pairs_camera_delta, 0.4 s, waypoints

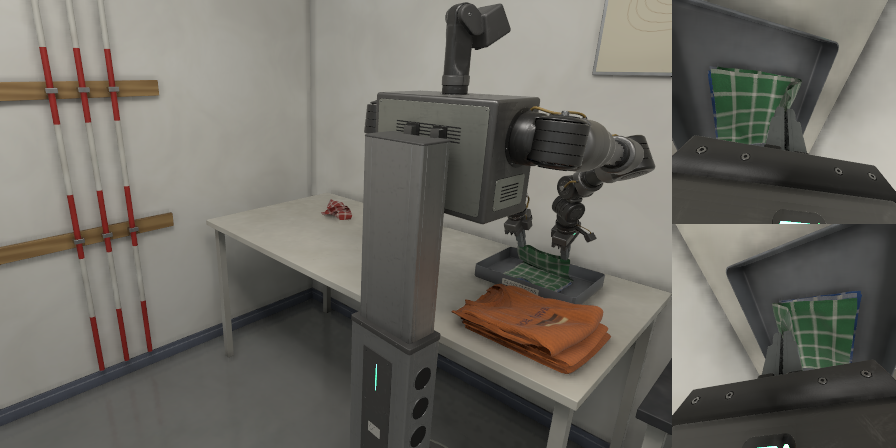R 791 108 1597, 25 77 59, -69 57 -45, 2. L 687 69 1709, 34 80 49, 69 -57 45, 2. Base. Camera 736, 1 -95 -32

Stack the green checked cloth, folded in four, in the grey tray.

R: position x=-38 y=+51 z=-15 rotation rx=+2.7 ry=+1.4 rz=-3.6 grip=-2 | L: position x=-38 y=+51 z=-14 rotation rx=+3.7 ry=+1.0 rz=-3.2 grip=-2 | base forward=+0 left=+0 turn_left=+0.0
